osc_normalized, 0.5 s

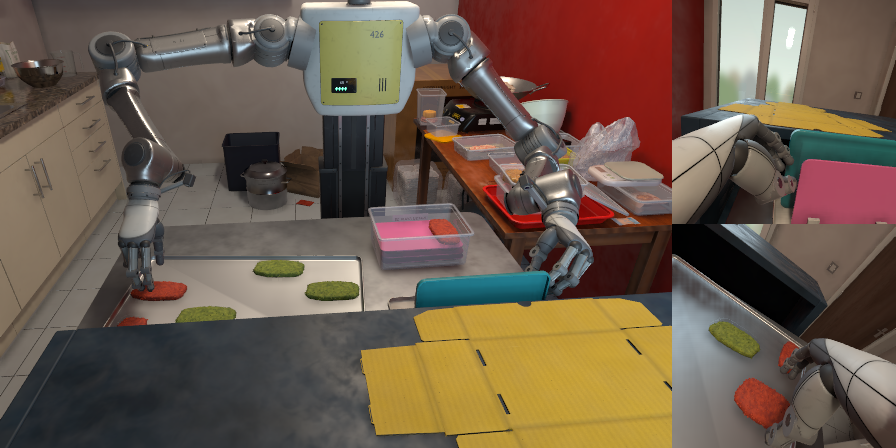R 597 -470 60, 2 1 -100, 100 -9 2, 76, tips 11 5 134, 26 97 135, 7 97 135, -11 43 71. L 761 255 116, 43 -63 -65, -90 -32 -29, 15, tips 16 -35 134, 25 -66 136, 7 -66 135, -11 -44 71. Base. Camera 1420 -132 614, -87 4 -48, 5 100 -1

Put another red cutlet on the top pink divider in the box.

[0.000, -0.003, -0.025, 0.000, 0.000, 0.000, -0.47, 0.000, 0.000, 0.000, 0.000, 0.000, 0.000, 0.000, 0.000, 0.000, 0.000, 0.000, 0.000, 0.000, 0.000, 0.000, 0.000, 0.000, 0.000, 0.72, 0.000, 0.000, 0.000, 0.000, 0.000, 0.000, 0.000, 0.000, 0.000, 0.000, 0.000, 0.000, 0.000, 0.000, 0.000]
